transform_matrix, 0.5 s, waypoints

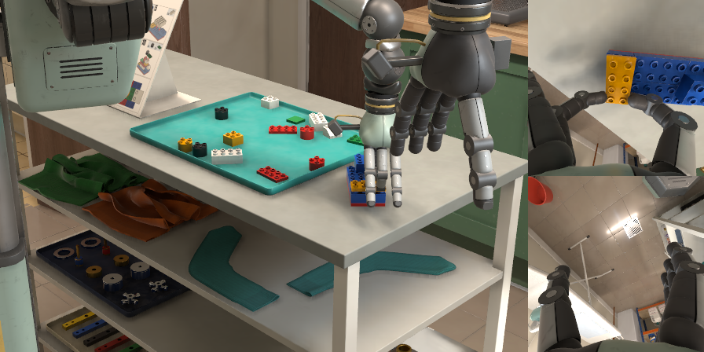R 383 -550 345, 0 0 -100, 0 100 0, 126, tips 0 -75 145, 23 74 147, 0 74 147, -23 74 147. L 582 46 36, -2 -4 -100, 31 95 -5, 25, tips 0 24 129, 23 -101 131, 0 -19 131, -23 -101 131. Base. Camera -42 -1297 702, 26 88 -40, 96 -29 -1
right matrix: -1.000 0.000 -0.002 0.383 0.000 1.000 0.001 -0.550 0.002 0.001 -1.000 0.345; gripper: 0.126; thumb: 0.000 -0.075 0.145; index: 0.023 0.074 0.147; middle: 0.000 0.074 0.147; ring: -0.023 0.074 0.147
left matrix: -0.951 0.308 -0.019 0.582 0.309 0.950 -0.043 0.046 0.005 -0.047 -0.999 0.036; gripper: 0.025; thumb: 0.000 0.024 0.129; index: 0.023 -0.101 0.131; middle: 0.000 -0.019 0.131; ring: -0.023 -0.101 0.131
base: 0.000 0.000 0.000

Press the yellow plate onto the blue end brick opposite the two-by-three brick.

right matrix: -1.000 0.001 -0.001 0.383 0.001 1.000 0.002 -0.551 0.001 0.002 -1.000 0.345
left matrix: -0.951 0.308 -0.021 0.582 0.309 0.950 -0.049 0.045 0.005 -0.053 -0.999 0.033; gripper: 0.023; thumb: 0.000 0.023 0.129; index: 0.023 -0.101 0.130; middle: 0.000 -0.017 0.131
